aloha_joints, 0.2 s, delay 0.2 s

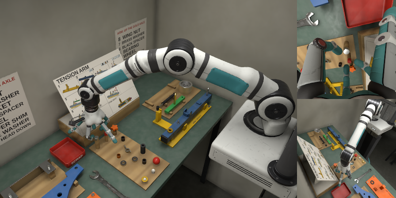R joints -26 64 61 0 55 92, 682 301 107, 0 0 -100, 40 -92 0, 43, tips 0 -30 132, 111 -36 131, 17 23 132, -17 24 132, -113 -36 129. Torso joints 834. Base. Camera -17 802 953, 49 -62 -61, -78 -63 2
[-0.451, 1.109, 1.066, -0.003, 0.965, 1.610, 0.27, 0.000, -0.030, 0.132, 0.111, -0.036, 0.131, 0.017, 0.023, 0.132, -0.017, 0.024, 0.132, -0.113, -0.036, 0.129, 0.834, 0.000, 0.000, 0.000]

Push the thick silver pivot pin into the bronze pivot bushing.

[-0.451, 1.166, 1.046, 0.003, 0.922, 1.607, 0.18, 0.000, -0.023, 0.132, 0.114, -0.037, 0.128, 0.012, 0.017, 0.132, -0.012, 0.017, 0.132, -0.112, -0.036, 0.130, 0.834, 0.000, 0.000, 0.000]
